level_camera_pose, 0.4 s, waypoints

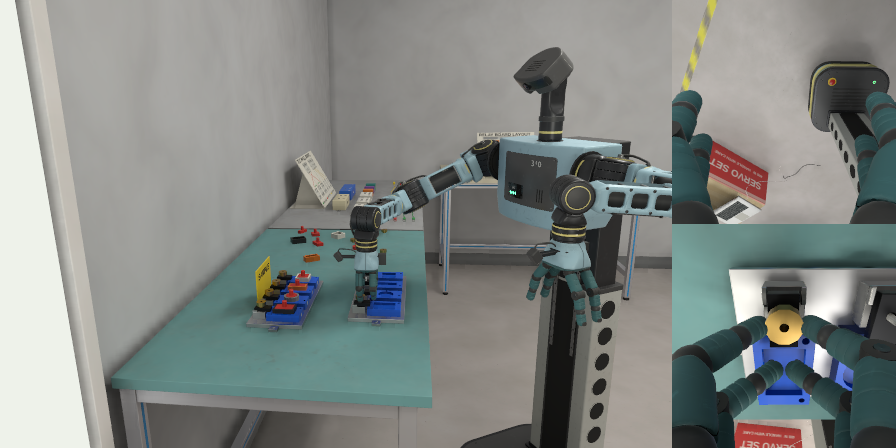R 72 559 1361, 0 100 0, 14 0 99, 20, tips 18 -18 131, 19 19 131, -19 9 128, -19 -8 127. L 434 422 955, 0 100 0, -37 0 93, 112, tips 19 66 131, 19 -66 131, -19 -66 131, -19 66 131. Base. Camera 621, -1 25 97, 100 3 0
R518640590500600500514500599020t500500500i500500500m500500500r500500500 L609605489500600500463500593112t500500500i500500500m500500500r500500500 B500500500

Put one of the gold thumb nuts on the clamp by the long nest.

R518640590500600500514500599026t500496500i500504500m500508502r500492502 L608605489500600500463500593112
